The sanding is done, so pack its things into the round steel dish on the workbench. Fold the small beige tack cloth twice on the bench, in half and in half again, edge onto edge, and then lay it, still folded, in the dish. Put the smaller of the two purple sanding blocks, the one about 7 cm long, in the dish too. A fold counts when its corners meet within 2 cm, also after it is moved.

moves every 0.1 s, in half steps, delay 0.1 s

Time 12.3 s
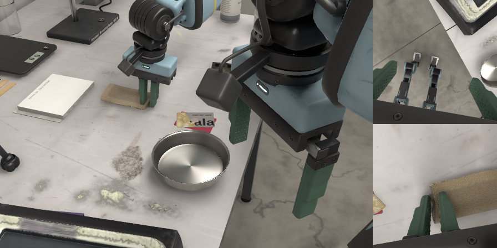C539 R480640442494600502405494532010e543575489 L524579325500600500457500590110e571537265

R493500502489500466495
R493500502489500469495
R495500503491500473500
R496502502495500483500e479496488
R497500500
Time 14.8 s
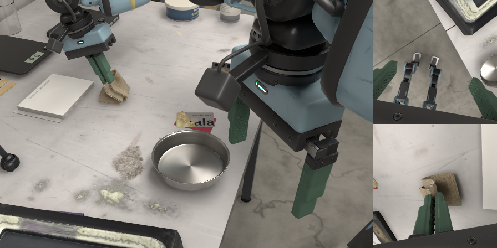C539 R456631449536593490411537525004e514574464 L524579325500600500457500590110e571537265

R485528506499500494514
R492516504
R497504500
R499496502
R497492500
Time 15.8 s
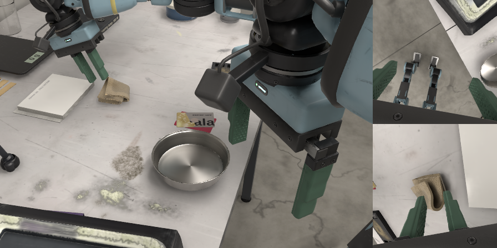C539 R451629451538592488413539530032e507575452 L524579325500600500457500590110e571537265

R499494502508534506506
R502500501509536507500
R503500500509536505505
R501500498509536505500
R500500500509536505506
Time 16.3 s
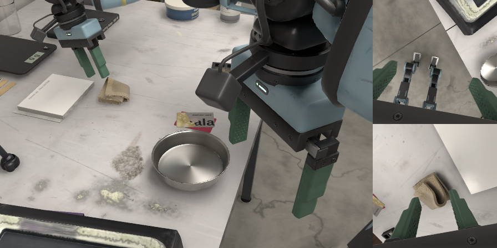C539 R451627451529594485427532560043e511573459 L524579325500600500457500590110e571537265

R500500503509536505500
R502500501508534506506
R502500501508534506500
R502498501509536505506
R502498501509536505500
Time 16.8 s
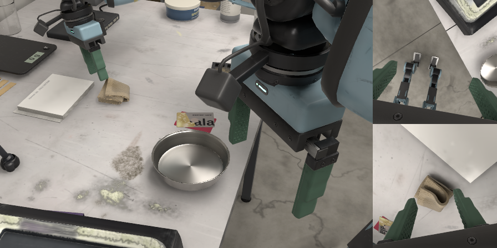C539 R451627451520597485447524581055e516573467 L524579325500600500457500590110e571537265

R502500501509536505506
R500500503509536505500
R500500503509536507505
R502500504509536507500
R502500501509536505506
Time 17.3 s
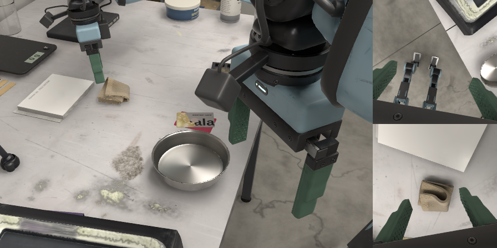C539 R451627452510599489481513597072e521573472 L524579325500600500457500590110e571537265

R502500501509534505500
R502498501509534505506
R502498504509536505500
R502500504508536506505
R502500504508534506500
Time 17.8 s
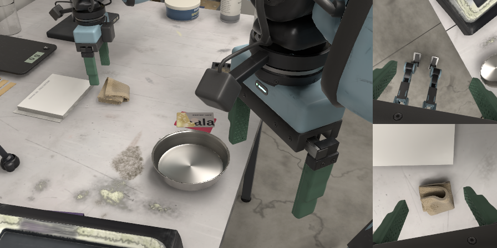C539 R452627453503600496514504599089e524573475 L524579325500600500457500590110e571537265

R502500504508530503500
R502500501504518501500
R500500500502506501500
hold
hold
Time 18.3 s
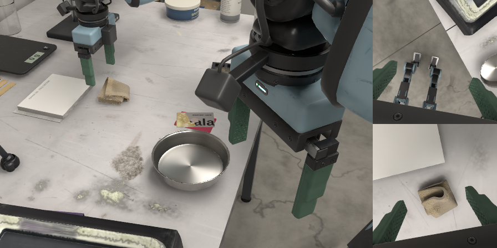C539 R452627453500600500532500595089e525573476 L524579325500600500457500590110e571537265

R501500498500486500500e499492502
R505502497500470500500
R505500497500464500500
R505502497501464498500
R504502495500464500500
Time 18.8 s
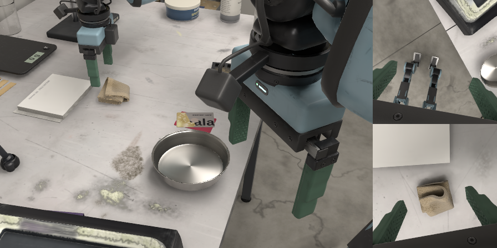C539 R453627453500600500511500599089e526572477 L524579325500600500457500590110e571537265

R505502494500462500500
R505502497500462500500
R505502497500464500500
R505502497498464499500
R505502497500464497500
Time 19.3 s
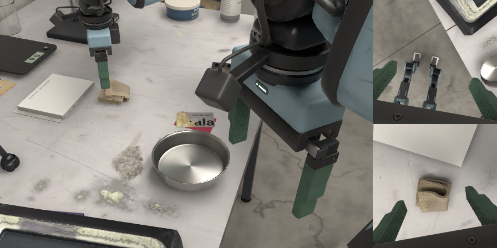C539 R454627451499600500476500597089e527573478 L524579325500600500457500590110e571537265

R505502497501464498500
R504502495500464500500
R504502495500464500500
R504502495500464500497
R505502497500464500500
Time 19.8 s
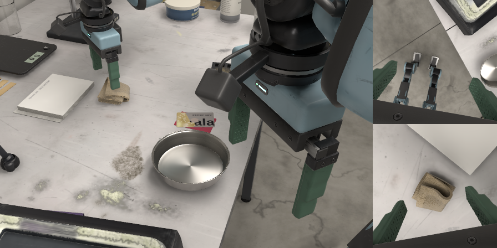C539 R455628450500600500444500583089e527573478 L524579325500600500457500590110e571537265

R505502497500464500500
R505502497500464500500
R507502495500464500500
R505502494498464499500
R504500495498464499500
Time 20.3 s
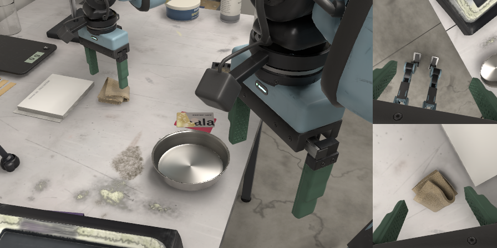C539 R457628449500600500419500558086e528573479 L524579325500600500457500590110e571537265

R504502495500464500500
R505502497500462500500
R505502497500462500500
R505504497500464500500
R505510497500466500500e500496503
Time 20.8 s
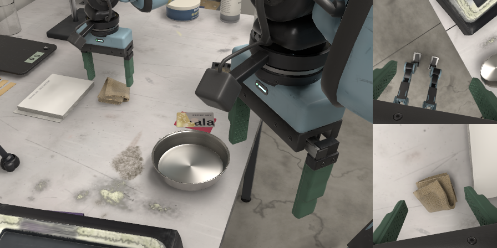C539 R458629448500600500404500529086e528574479 L524579325500600500457500590110e571537265

R504518495500470500500e500496500
R502530497500482500500
R503544500501492498500
R500544500
R500538500
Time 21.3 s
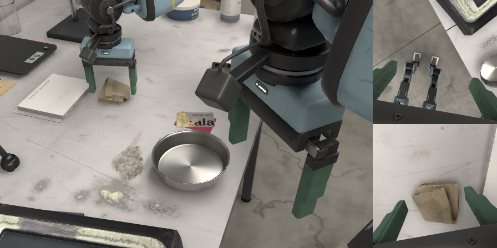C539 R459637447500600500400500507086e529574479 L524579325500600500457500590110e571537265

R500522500
hold
hold
R500500500500500500481
hold
hold
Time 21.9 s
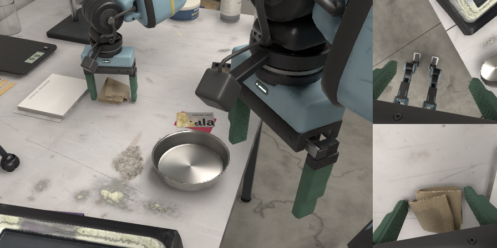C539 R459641447500600500400500507080e528575479 L524579325500600500457500590110e571537265

hold
R500498500500500500490
R500498500500500500490
R500500500499500502497
R500500500
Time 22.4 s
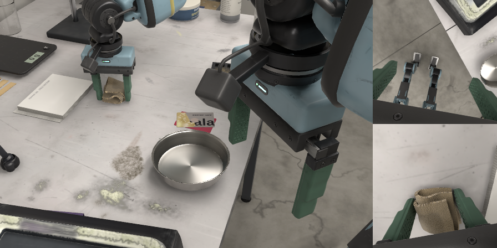C539 R459641447500600500400500507057e528575479 L524579325500600500457500590110e571537265

hold
hold
R500500500500500500519
hold
hold
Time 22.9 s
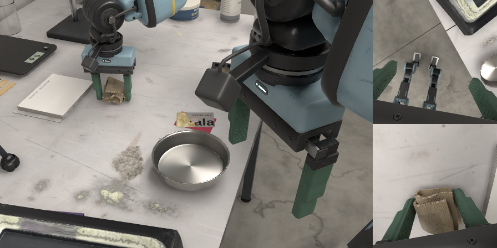C539 R459641447500600500400500507066e528575479 L524579325500600500457500590110e571537265

hold
R500498500500500500510
hold
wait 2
R500498500
R500482500
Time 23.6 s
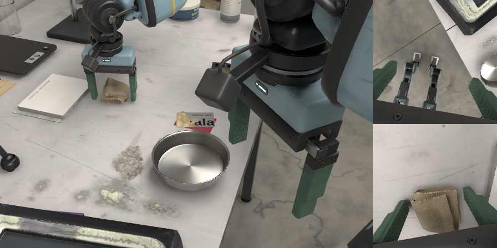C539 R459640447500600500400500507083e528575479 L524579325500600500457500590110e571537265

R498464499500502500500
R498452499501504498500
R500450500501508498500
R499464502500520500500
R499486504500530500500
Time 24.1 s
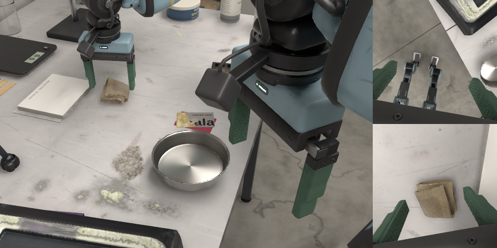C539 R459631447500600500401500511083e529574479 L524579325500600500457500590110e571537265

R498498503500534500500
R498500503500536500500
R498500503500536500500
R498500503500536500500
R498500503500536500500
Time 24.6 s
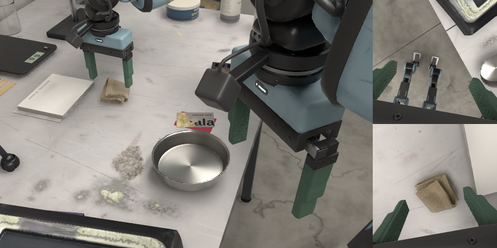C539 R458629448500600500409500541083e529573479 L524579325500600500457500590110e571537265

R498500503500534500500
R498500503500534500500
R499500502500536500500
R499500502500536500500
R498500503502534501500
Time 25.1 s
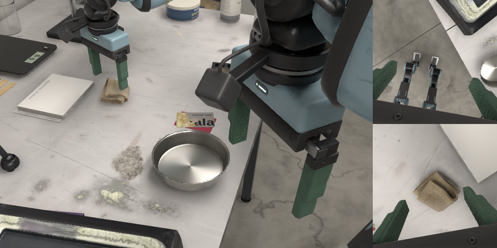C539 R458629449501600500428501570083e528574479 L524579325500600500457500590110e571537265

R498500503502534501500
R498500503499534502500e500494503
R498502503499536502500
R498500503500536500500
R498500503500534500500
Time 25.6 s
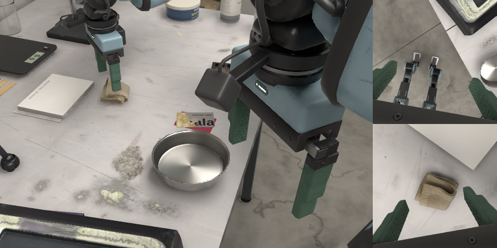C539 R457629450500600500456500590083e528573479 L524579325500600500457500590110e571537265

R498500503500534500500
R498500503500536500500
R498500503500536500500
R498500503500534500500
R498500503500534500500
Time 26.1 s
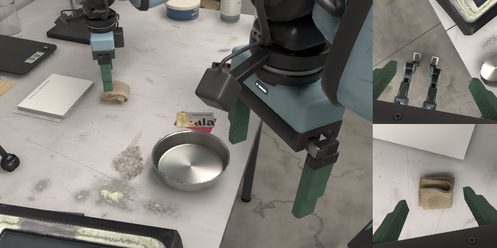C539 R456629451500600500485500599083e528573479 L524579325500600500457500590110e571537265

R498506503500534500500
R499514502500530500500
R500532500500518500500
R502548501
R502548501
